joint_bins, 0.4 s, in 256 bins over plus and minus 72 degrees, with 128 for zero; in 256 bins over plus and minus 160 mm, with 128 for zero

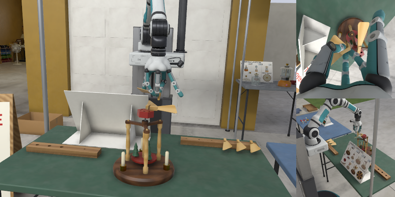R joints -11 44 83 1 54 39, 665 121 314, -2 0 -100, 88 -48 -2, 9, tips 0 -13 146, 95 -31 143, 7 10 147, -7 10 146, -89 -29 145. Torso joints 862. Base. Camera 1734 235 529, -97 -14 -22, -15 99 3

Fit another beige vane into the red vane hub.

136 140 110 127 134 139 0 128 128 128 128 128 128 128 128 128 128 128 128 128 128 128 128 128 128 128
